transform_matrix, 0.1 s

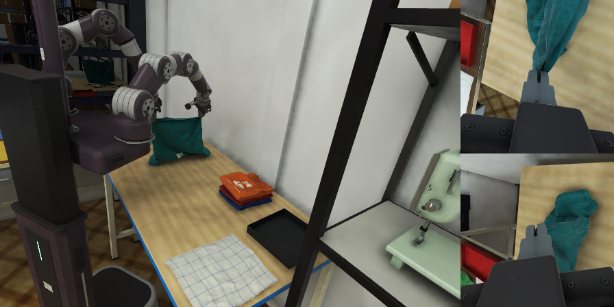R 700 -73 266, 53 33 -78, -16 -87 -47, 3. L 439 54 271, 34 22 -91, -34 -88 -34, 3. Base. Camera -585 -813 711, 84 35 -41, 43 -90 11
right matrix: 0.830 -0.158 0.535 0.700 -0.377 -0.866 0.329 -0.073 0.411 -0.474 -0.778 0.266; gripper: 0.003
left matrix: 0.875 -0.343 0.341 0.439 -0.428 -0.877 0.216 0.054 0.225 -0.335 -0.915 0.271; gripper: 0.003
base: 0.000 0.000 0.000

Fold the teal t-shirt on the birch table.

right matrix: 0.845 -0.180 0.503 0.686 -0.379 -0.866 0.326 -0.083 0.377 -0.466 -0.800 0.246; gripper: 0.001
left matrix: 0.879 -0.350 0.324 0.427 -0.429 -0.876 0.220 0.045 0.207 -0.332 -0.920 0.258; gripper: 0.001
